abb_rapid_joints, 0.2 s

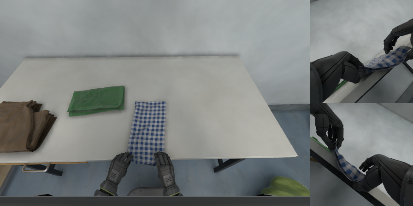R joints -10 26 -72 91 -112 -64 126, 281 -11 799, 80 28 -54, 53 12 84, 40, tips 13 15 104, 17 67 105, 3 68 105, -11 66 102, -23 67 92. L joints 4 50 -88 108 -97 -66 127, 281 108 819, 69 -33 -64, -61 20 -77, 0, tips 14 -38 101, 18 -50 105, 3 -50 105, -11 -45 102, -23 -47 92. Torso joints 794. Base. Head 0 54. Camera 123 1 1454, 58 0 -81, 0 -100 0
T_ROB_R: MoveAbsJ [-9.5,26.5,-72.5,91.1,-111.7,-64.2,125.7], vmax, fine, tool0;
T_ROB_R: g_MoveTo 39.8;
T_ROB_R: Set_thumb [12.6,15.3,104.2];
T_ROB_R: Set_index [17.3,67.2,105.5];
T_ROB_R: Set_middle [3.2,68.2,105.4];
T_ROB_R: Set_ring [-10.8,65.9,102.5];
T_ROB_R: Set_little [-23.2,67.2,92.0];
T_ROB_L: MoveAbsJ [3.7,50.3,-88.4,108.1,-96.7,-65.8,127.4], vmax, fine, tool0;
T_ROB_L: g_MoveTo 0.0;
T_ROB_L: Set_thumb [14.3,-37.6,101.4];
T_ROB_L: Set_index [17.8,-49.5,105.1];
T_ROB_L: Set_middle [3.3,-49.6,104.6];
T_ROB_L: Set_ring [-10.8,-45.4,102.3];
T_ROB_L: Set_little [-22.7,-46.9,92.1];
Set_torso [793.7];
Set_base [0.0,0.0,0.0];
Set_head [0.0,54.3];

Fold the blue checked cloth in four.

T_ROB_R: MoveAbsJ [-10.3,27.1,-72.2,93.0,-110.6,-63.2,123.9], vmax, fine, tool0;
T_ROB_R: g_MoveTo 33.0;
T_ROB_R: Set_thumb [12.6,18.3,104.2];
T_ROB_R: Set_index [17.3,62.2,105.5];
T_ROB_R: Set_middle [3.2,63.2,105.4];
T_ROB_R: Set_ring [-10.8,59.9,102.5];
T_ROB_R: Set_little [-23.3,63.2,92.0];
T_ROB_L: Set_thumb [14.6,-48.8,96.2];
T_ROB_L: Set_index [17.1,-38.7,101.0];
T_ROB_L: Set_middle [3.6,-45.9,103.3];
T_ROB_L: Set_ring [-10.8,-45.8,102.3];
T_ROB_L: Set_little [-22.6,-46.9,92.2];
Set_base [0.0,-0.1,0.0];
